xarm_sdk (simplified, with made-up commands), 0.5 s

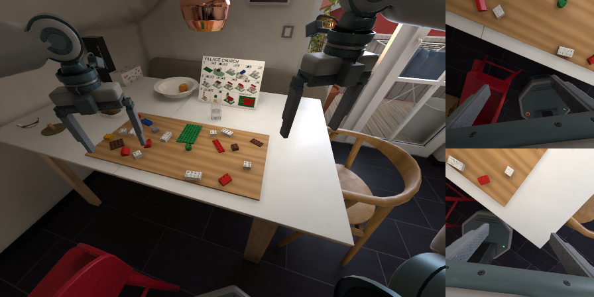R 421 -311 330, 0 0 -100, 0 -100 0, 128. L 560 195 258, 0 0 -100, 0 -100 0, 128. Base. Head -13 43. Camera 135 -19 577, 72 -17 -68, -23 -97 0
right.set_servo_cartesian([420.7, -310.6, 330.3, 180.0, 0.2, 0.0])
right.set_gripper_position(850)
left.set_servo_cartesian([560.5, 194.9, 258.4, 180.0, 0.1, 0.0])
left.set_gripper_position(850)
base.move(0.0, 0.0, 0.0)
head.move(-13.1, 42.5)

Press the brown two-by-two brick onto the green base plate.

right.set_servo_cartesian([420.3, -310.6, 330.6, 180.0, 0.1, 0.0])
left.set_servo_cartesian([560.1, 194.9, 258.7, 180.0, 0.1, 0.0])
base.move(66.0, -1.9, -16.1)
